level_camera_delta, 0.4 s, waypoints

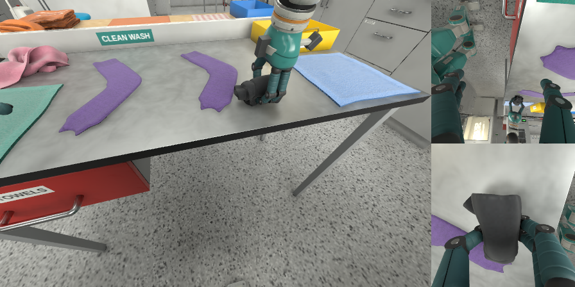R 114 209 339, -4 98 18, 30 18 -94, 19, tips 0 -22 145, 12 14 146, -12 14 146. L -297 130 107, 56 81 15, -26 0 97, 126, tips 0 75 145, 12 -74 147, -12 -74 147. Base. Head -15 50. Camera 1032, 0 77 64, 100 0 0

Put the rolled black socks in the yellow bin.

R500484501500500500485t500507498i500495498m500495498 L500500500 B500500500 E500500
